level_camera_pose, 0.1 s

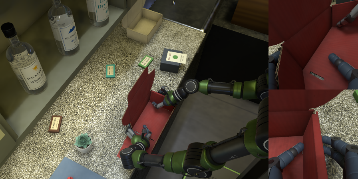R 121 1264 831, -58 70 41, 49 -10 87, 35, tips 0 -27 144, 12 25 145, -12 24 145. L 14 1259 663, -13 33 94, 94 34 1, 65, tips 0 41 145, 12 -40 146, -12 -40 146. Base. Camera 1287, 0 82 58, 100 0 0
R530816458442570541549490587035t500500500i500500500m500500500 L504815416487533594594534501065t500500500i500500500m500500500 B500500500

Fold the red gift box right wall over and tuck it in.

R531818458441569542549490587015t500508498i500495499m500495499 L504817415487535593593536500074t500511501i500503500
